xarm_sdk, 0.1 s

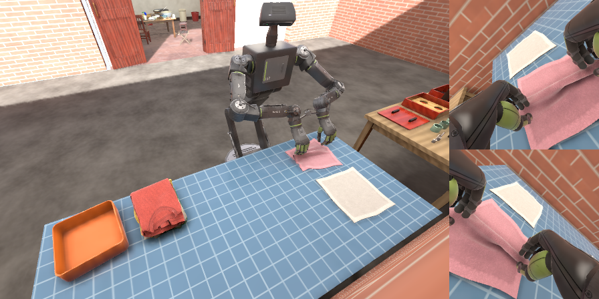R 495 -56 834, 0 0 -100, 100 2 0, 13, tips 15 34 124, 21 62 125, 4 62 125, -13 61 122, -28 63 110. L 492 108 835, 0 1 -100, -100 -2 0, 14, tips 15 -32 125, 21 -60 125, 4 -61 125, -12 -61 122, -28 -68 109. Base. Camera 1078 -784 1607, -67 31 -68, 42 91 0
right.set_servo_cartesian([494.7, -55.5, 833.8, 179.7, 0.1, 91.1])
right.set_gripper_position(119)
right.move_thumb(15.4, 33.6, 123.6)
right.move_index(20.7, 61.7, 125.0)
right.move_middle(4.0, 62.2, 124.8)
right.move_ring(-12.5, 60.7, 121.9)
right.move_little(-28.0, 62.7, 109.6)
left.set_servo_cartesian([492.4, 107.8, 835.5, 179.8, 0.4, -88.8])
left.set_gripper_position(122)
left.move_thumb(14.8, -31.7, 124.7)
left.move_index(20.9, -60.2, 125.5)
left.move_middle(4.1, -60.9, 125.1)
left.move_ring(-12.2, -61.1, 122.0)
left.move_little(-27.6, -68.3, 109.3)
base.move(0.0, 0.0, 0.0)

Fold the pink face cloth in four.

right.set_servo_cartesian([484.0, -54.7, 834.5, 179.8, 0.1, 91.1])
right.set_gripper_position(83)
right.move_thumb(15.3, 35.6, 123.9)
right.move_index(20.7, 59.4, 125.1)
right.move_middle(4.0, 59.4, 124.9)
right.move_ring(-12.5, 59.1, 121.8)
right.move_little(-27.9, 61.4, 109.6)
left.set_servo_cartesian([481.4, 106.7, 836.2, 179.8, 0.5, -88.8])
left.set_gripper_position(79)
left.move_thumb(14.8, -35.4, 124.2)
left.move_index(20.9, -58.0, 125.4)
left.move_middle(4.1, -58.8, 125.1)
left.move_ring(-12.2, -59.3, 122.0)
left.move_little(-27.5, -62.8, 109.2)
